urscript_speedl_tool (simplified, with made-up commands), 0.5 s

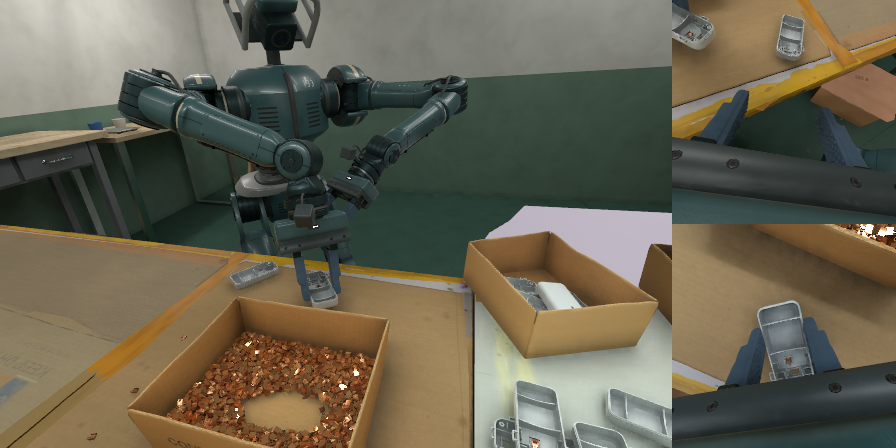R -46 319 441, 9 96 -27, -96 1 -29, 40. L -44 292 643, -66 60 -45, -57 -1 82, 70. Camera 362, -3 42 91, 100 7 0

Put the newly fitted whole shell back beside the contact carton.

right: speedl(in_tool([0.038, -0.013, 0.021, 0.19, 0.00, -0.66]), a=5)
right: rq_move(252)
left: speedl(in_tool([0.000, 0.000, 0.000, 0.00, 0.00, 0.00]), a=5)
left: rq_move(92)
